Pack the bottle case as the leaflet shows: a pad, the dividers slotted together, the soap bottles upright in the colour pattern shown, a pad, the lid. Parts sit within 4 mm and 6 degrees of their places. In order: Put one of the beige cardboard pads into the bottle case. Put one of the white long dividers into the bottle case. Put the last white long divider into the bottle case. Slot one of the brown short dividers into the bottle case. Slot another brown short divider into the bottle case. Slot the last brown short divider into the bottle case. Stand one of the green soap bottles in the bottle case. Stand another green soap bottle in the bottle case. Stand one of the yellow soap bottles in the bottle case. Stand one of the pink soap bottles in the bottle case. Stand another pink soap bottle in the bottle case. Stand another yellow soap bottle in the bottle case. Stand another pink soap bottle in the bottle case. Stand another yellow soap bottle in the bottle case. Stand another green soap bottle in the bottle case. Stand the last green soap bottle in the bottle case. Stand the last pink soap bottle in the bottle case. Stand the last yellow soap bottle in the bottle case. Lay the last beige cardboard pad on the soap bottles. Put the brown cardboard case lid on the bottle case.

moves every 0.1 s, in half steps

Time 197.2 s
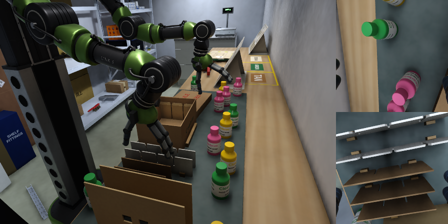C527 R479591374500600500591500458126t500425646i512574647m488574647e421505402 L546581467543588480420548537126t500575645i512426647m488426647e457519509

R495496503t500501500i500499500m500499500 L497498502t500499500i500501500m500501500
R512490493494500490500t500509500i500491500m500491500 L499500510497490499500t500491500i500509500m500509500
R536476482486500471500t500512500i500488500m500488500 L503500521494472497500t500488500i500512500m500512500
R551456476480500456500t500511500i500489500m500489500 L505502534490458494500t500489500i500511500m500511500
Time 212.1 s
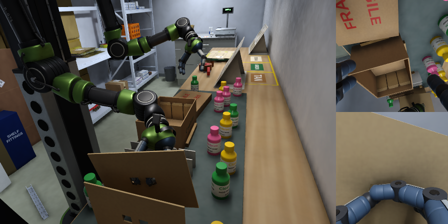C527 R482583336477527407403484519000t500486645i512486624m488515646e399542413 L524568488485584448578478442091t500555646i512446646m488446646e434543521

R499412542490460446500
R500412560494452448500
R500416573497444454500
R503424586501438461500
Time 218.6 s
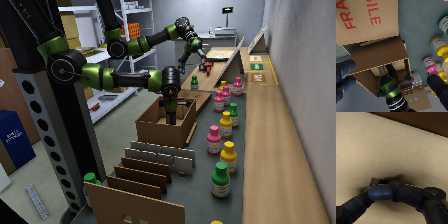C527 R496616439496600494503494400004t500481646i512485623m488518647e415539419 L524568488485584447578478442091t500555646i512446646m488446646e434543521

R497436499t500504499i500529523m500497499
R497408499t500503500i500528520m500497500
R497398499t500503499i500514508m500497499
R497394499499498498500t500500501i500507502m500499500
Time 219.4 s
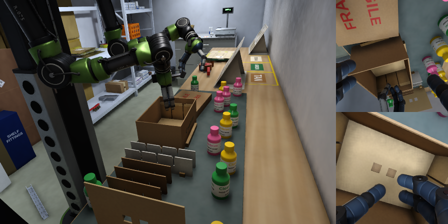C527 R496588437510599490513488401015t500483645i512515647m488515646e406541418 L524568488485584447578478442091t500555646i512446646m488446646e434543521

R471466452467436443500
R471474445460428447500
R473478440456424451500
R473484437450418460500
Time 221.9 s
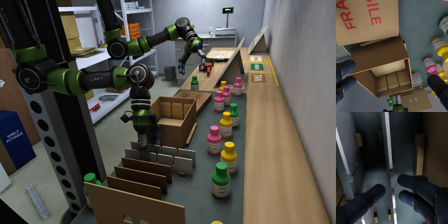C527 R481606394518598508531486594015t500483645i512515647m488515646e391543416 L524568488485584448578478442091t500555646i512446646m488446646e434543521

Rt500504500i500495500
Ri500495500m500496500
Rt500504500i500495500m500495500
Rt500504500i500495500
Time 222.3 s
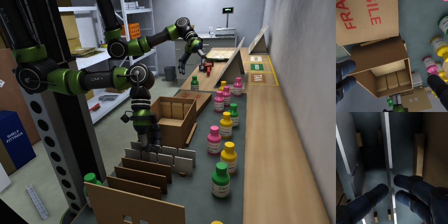C527 R481605394518598508531486594005t500488645i512510647m488510647e391543416 L524568488485584448578478442091t500555646i512446646m488446646e434543521

Rt500504500i500495500m500495500
Rt500504500i500495500m500495500
Rt500500501i500499499m500498500
Rt500508496i500493496m500495497
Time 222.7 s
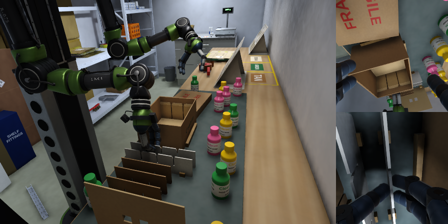C527 R481605394518598508531486594001t500489646i512507647m488507647e391543416 L524568488485584448578478442091t500555646i512446646m488446646e434543521

Rt500516491i500487493m500489494
R498494501t500522487i500483491m500484491
R500468500
R498440501t500519489i500483491
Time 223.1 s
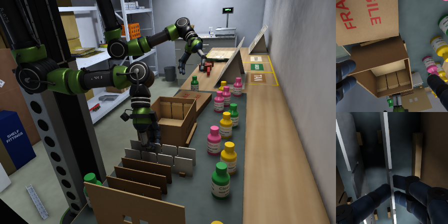C527 R481603394518598508531486594000t500492644i512506646m488506646e391543416 L524568488485584448578478442091t500555646i512446646m488446646e434543521

R497418499i500483492
R498408501500498500500
R501400506502486495500
R505396518503468489500
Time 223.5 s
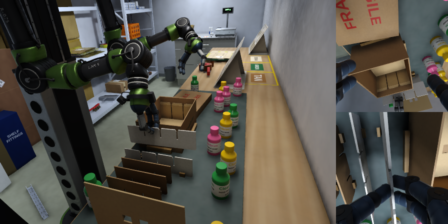C527 R482586395519598510526485595000t500492644i512506646m488506646e391543416 L524568488485584448578478442091t500555646i512446646m488446646e434543521

R518404545505438488500
R532416574505410488500
R543438595502390495500
R548460606496384498500
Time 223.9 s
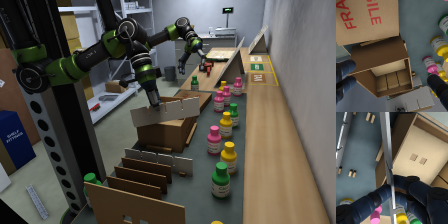C527 R487573408516596521472483595000t500493643i512507646m488507646e391543416 L524568488485584448578478442091t500555646i512446646m488446646e434543521

R552480608493386499500
R552496608491392500500t500517491i500481491m500483492
R545510596490406503500
R535520579491426505500
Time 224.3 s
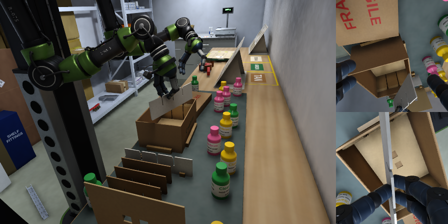C527 R496572426500598520422487561000t500493643i512507647m488507646e399542417 L524568488485584448578478442091t500555646i512446646m488446646e434543521

R520518548495456503500
R508510523498480501500
hold
hold
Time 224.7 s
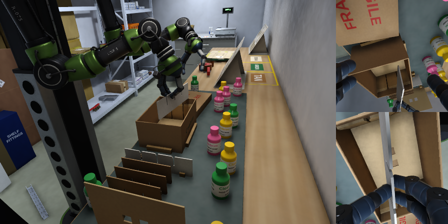C527 R498574430496598518414487550000t500493643i512507647m488507646e403542419 L524568488485584447578478442091t500555646i512446646m488446646e434543521

R497500499502500499500
hold
R497500499
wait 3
R495498498
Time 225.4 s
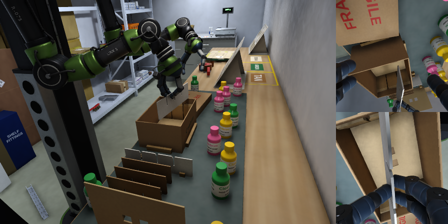C527 R498574430496598519414487550000t500493643i512507647m488507646e403542418 L524568488485584447578478442091t500555646i512446646m488446646e434543521

hold
hold
Rt500516492i500481490m500483491
hold
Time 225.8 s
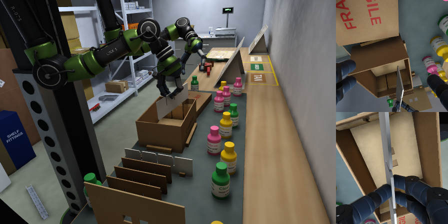C527 R498574430496598519414487550000t500493643i512506647m488507646e402542418 L524568488485584448578478442091t500555646i512446646m488446646e434543521

hold
R501508497504500502500
R501518497506500506500
R501524497506500506500
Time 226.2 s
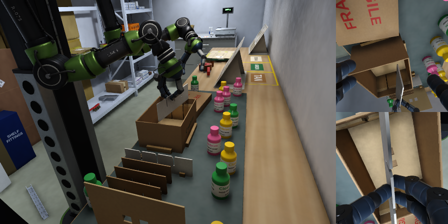C527 R498576430494598521415484550000t500493643i512506647m488507646e403542418 L524568488485584447578478442091t500555646i512446646m488446646e434543521

R502526499504498502500
R502522499503488501500
R503518498500476500500
R505516497500470500500
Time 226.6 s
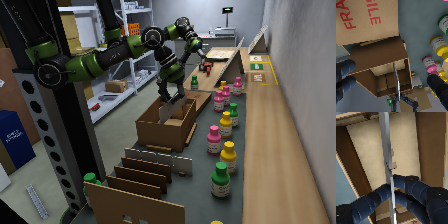C527 R499580430491597521411482542000t500493643i512506647m488507646e404542418 L524568488485584448578478442091t500555646i512446646m488446646e434543521

R507514496499468498500
R502514496
R499516498502488499500
R497522499
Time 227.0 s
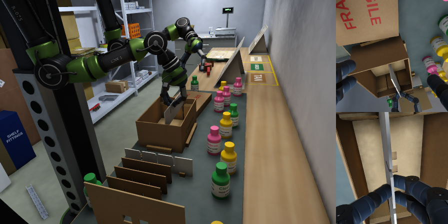C527 R500583429489597520406483530000t500493643i512506647m488507646e404541418 L524568488485584448578478442091t500555646i512446646m488446646e434543521

R497530499i500480489
R497540499
R496550500498502497500
R496558500495504487500
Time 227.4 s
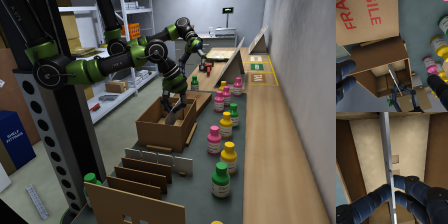C527 R499591429489597520406484531000t500493643i512506646m488507646e403542418 L524568488485584448578478442091t500555646i512446646m488446646e434543521

R494560501492504477500
R494556501490504471500
R494550501491504473500
R494542501494502481500
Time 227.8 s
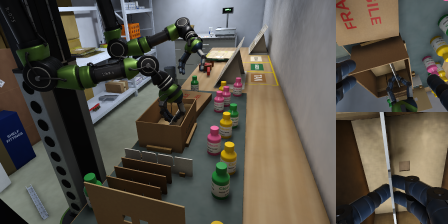C527 R499601430505599515406499533000t500492644i512506646m488506646e395543417 L524568488485584447578477442091t500555646i512446646m488446646e434543521

R496532500496502489500
R497518499498500492500
hold
hold
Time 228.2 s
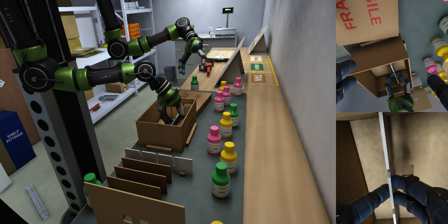C527 R499604430509599514406504534000t500492644i512506646m488506646e392543417 L524568488485584448578478442091t500555646i512446646m488446646e434543521

hold
R498500501500500500500t500513494i500485492m500487494
Rt500504498i500495498m500496498
Rt500499500i500501500m500501500
Rt500498500i500502500m500502500
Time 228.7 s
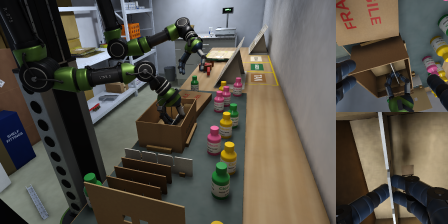C527 R499604430509599514406504534000t500490644i512507647m488507646e392543417 L524568488485584448578478442091t500555646i512446646m488446646e434543521

Rt500497500i500503500m500503500
Rt500496500i500504500m500504500
Rt500494500i500508500m500506500
Rt500496501i500506500m500506501
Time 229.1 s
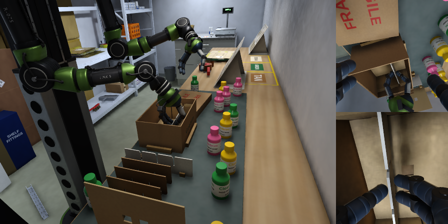C527 R499604430509599513406504533010t500485644i512513646m488512646e392543417 L524568488485584448578478442091t500555646i512446646m488446646e434543521

hold
R499498498t500499501
R499492498
R499466498
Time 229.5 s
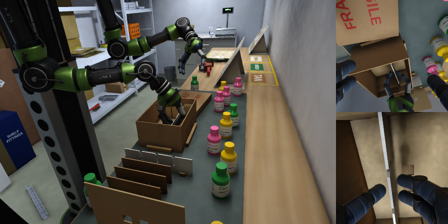C527 R499604430509599514406504533014t500484645i512515647m488515647e392543417 L524568488485584448578478442091t500555646i512446646m488446646e434543521

R498434497500504500500
R490410483501518502500
R479404463504538502500
R460428426507570505500
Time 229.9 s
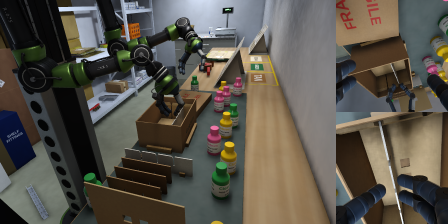C527 R497589426510599514412502547015t500483645i512515647m488515647e391543417 L524568488485584447578478442091t500555646i512446646m488446646e434543521

R446458393511598507500
R437488373512616509500
R437506368512622509500
R438524370509624508500
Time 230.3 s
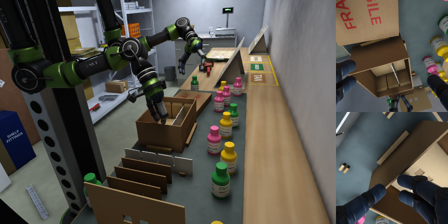C527 R487586404515598514460493592015t500483645i512515647m488515647e387543416 L524568488485584447578477442091t500555646i512446646m488446646e434543521

R438540374509622508500
R444558389509612508500
R454574411507594508500
R471580445504560507500
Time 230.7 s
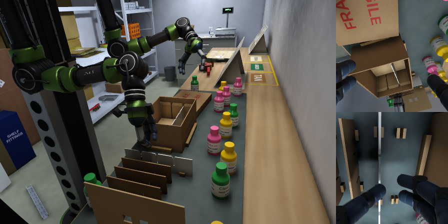C527 R479597386518598509523487596015t500483645i512515647m488515647e388543416 L524568488485584448578478442091t500555646i512446646m488446646e434543521

R485576474502530503500
R493550492
hold
R496506500
